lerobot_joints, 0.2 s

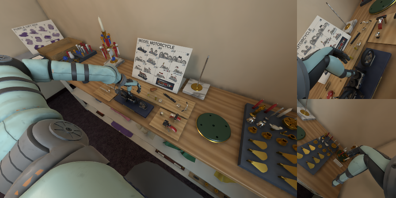R joints -18 90 56 114 124 -101 52, 376 -455 1149, 0 0 -100, 100 0 0, 81, tips 13 -10 103, 18 89 104, 3 90 105. L joints 34 100 -50 117 90 -32 20, 432 378 902, -1 0 -100, -91 41 1, 31, tips 12 -18 105, 20 -61 106, 5 -61 105. Torso joints 243. Base. Head 33 44. Camera 125 45 1364, 51 39 -77, 54 -84 -7
{"right_j1.pos": -17.9, "right_j2.pos": 90.4, "right_j3.pos": 56.4, "right_j4.pos": 113.8, "right_j5.pos": 123.6, "right_j6.pos": -101.1, "right_j7.pos": 52.0, "right_grip.pos": 100, "right_thumb_x.pos": 12.6, "right_thumb_y.pos": -10.3, "right_thumb_z.pos": 103.3, "right_index_x.pos": 17.8, "right_index_y.pos": 89.0, "right_index_z.pos": 104.3, "right_middle_x.pos": 3.4, "right_middle_y.pos": 89.6, "right_middle_z.pos": 105.3, "left_j1.pos": 34.0, "left_j2.pos": 100.4, "left_j3.pos": -49.5, "left_j4.pos": 117.1, "left_j5.pos": 89.6, "left_j6.pos": -31.9, "left_j7.pos": 20.2, "left_grip.pos": 38, "left_thumb_x.pos": 12.4, "left_thumb_y.pos": -17.8, "left_thumb_z.pos": 104.8, "left_index_x.pos": 20.1, "left_index_y.pos": -61.5, "left_index_z.pos": 105.5, "left_middle_x.pos": 5.2, "left_middle_y.pos": -61.3, "left_middle_z.pos": 105.5, "t1.pos": 242.9, "forward.pos": 0.0, "left.pos": 0.0, "turn_left.pos": 0.0, "pan.pos": 32.9, "tilt.pos": 44.1}

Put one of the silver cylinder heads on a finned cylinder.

{"right_j1.pos": -17.9, "right_j2.pos": 90.4, "right_j3.pos": 55.9, "right_j4.pos": 113.8, "right_j5.pos": 123.3, "right_j6.pos": -100.7, "right_j7.pos": 51.8, "right_grip.pos": 100, "right_thumb_x.pos": 12.6, "right_thumb_y.pos": -10.3, "right_thumb_z.pos": 103.3, "right_index_x.pos": 17.8, "right_index_y.pos": 89.0, "right_index_z.pos": 104.3, "right_middle_x.pos": 3.4, "right_middle_y.pos": 89.6, "right_middle_z.pos": 105.3, "left_j1.pos": 38.4, "left_j2.pos": 91.4, "left_j3.pos": -49.9, "left_j4.pos": 117.5, "left_j5.pos": 78.4, "left_j6.pos": -41.5, "left_j7.pos": 36.5, "left_grip.pos": 39, "left_thumb_x.pos": 12.6, "left_thumb_y.pos": -17.2, "left_thumb_z.pos": 104.8, "left_index_x.pos": 20.1, "left_index_y.pos": -61.9, "left_index_z.pos": 105.5, "left_middle_x.pos": 5.2, "left_middle_y.pos": -61.7, "left_middle_z.pos": 105.5, "t1.pos": 244.2, "forward.pos": 0.0, "left.pos": 0.1, "turn_left.pos": 0.0, "pan.pos": 32.8, "tilt.pos": 44.0}
